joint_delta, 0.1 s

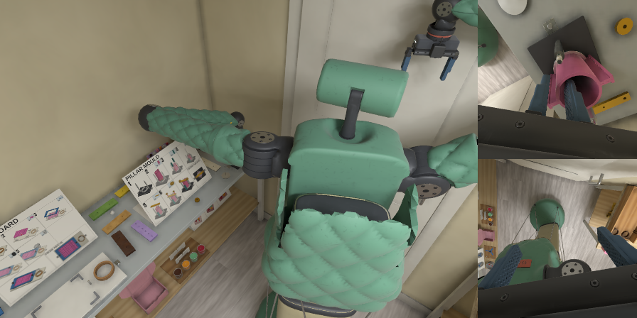R joints 10 132 37 135 151 -87 54, 348 -235 782, 0 0 -100, 0 -100 0, 110. L joints 78 70 -109 108 -105 64 -25, 640 469 106, 0 1 -100, 93 38 0, 22. Torso joints 877. Base. Camera -651 135 1289, 70 18 -69, 21 -98 -4

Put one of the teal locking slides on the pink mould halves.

L513509515507515524534500 B500500500
